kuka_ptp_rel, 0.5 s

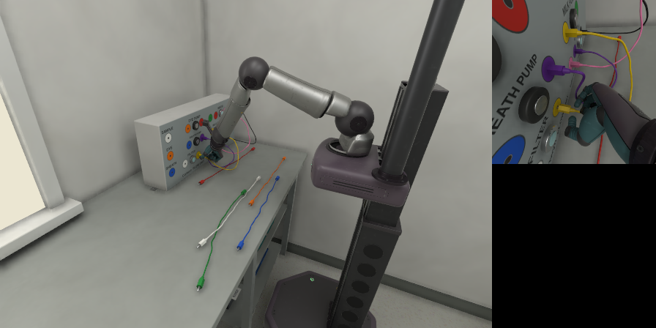R joints -16 70 -28 83 129 -6 -7, 702 -97 902, 64 19 -74, -5 -95 -29, 10, tips 18 30 106, 18 65 107, 6 44 74, -10 40 66, -22 39 60. Torso joints 818. Base. Camera 74 862 1455, 34 -82 -45, -92 -40 4

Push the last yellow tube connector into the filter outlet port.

PTP_REL {A1 0.55, A2 0.25, A3 0.47, A4 -0.68, A5 -0.14, A6 -0.32, A7 -0.23}
GRIP(1.6)
SET_thumb({thumb_x -0.6, thumb_y 4.8, thumb_z -0.2})
SET_index({index_x 0.8, index_y -7.2, index_z 0.2})
